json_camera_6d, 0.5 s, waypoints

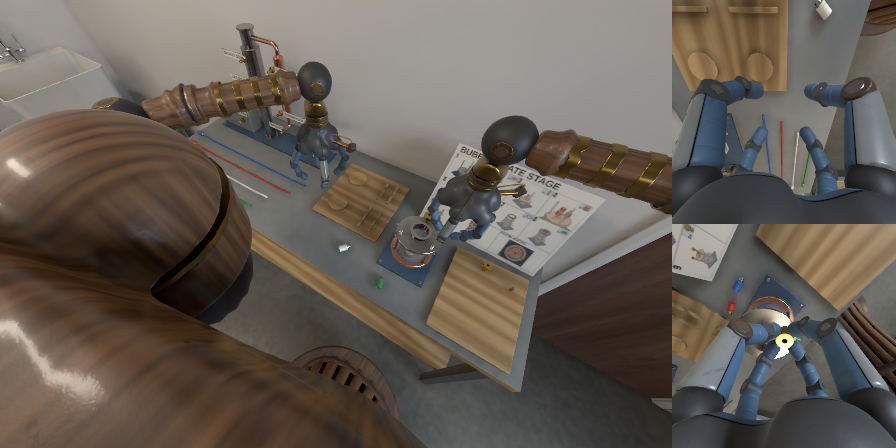R 301 17 658, 0 57 82, -65 62 -43, 22, tips 0 -19 179, 21 0 179, 0 23 178, -21 0 179. L -50 -168 801, 0 57 82, 21 80 -56, 84, tips 0 52 179, 52 0 179, 0 -52 179, -52 0 179. Camera 1611, 0 -57 -82
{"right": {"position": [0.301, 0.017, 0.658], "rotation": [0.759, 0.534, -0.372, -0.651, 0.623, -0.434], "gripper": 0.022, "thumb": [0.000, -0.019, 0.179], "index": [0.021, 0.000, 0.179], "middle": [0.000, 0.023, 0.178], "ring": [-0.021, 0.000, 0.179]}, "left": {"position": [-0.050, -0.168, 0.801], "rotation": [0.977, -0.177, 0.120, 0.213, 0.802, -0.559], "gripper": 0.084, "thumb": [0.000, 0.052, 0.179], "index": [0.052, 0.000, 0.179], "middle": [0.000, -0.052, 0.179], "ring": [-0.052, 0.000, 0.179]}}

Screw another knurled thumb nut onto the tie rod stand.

{"right": {"position": [0.246, -0.016, 0.646], "rotation": [0.996, 0.076, -0.053, -0.092, 0.817, -0.569], "gripper": 0.008, "thumb": [0.000, -0.009, 0.174], "index": [0.006, 0.001, 0.171], "middle": [0.000, 0.008, 0.171], "ring": [-0.007, -0.001, 0.171]}, "left": {"position": [-0.050, -0.168, 0.800], "rotation": [0.977, -0.177, 0.119, 0.213, 0.801, -0.559], "gripper": 0.085, "thumb": [0.000, 0.052, 0.179], "index": [0.052, 0.000, 0.179], "middle": [0.000, -0.052, 0.179], "ring": [-0.052, 0.000, 0.179]}}
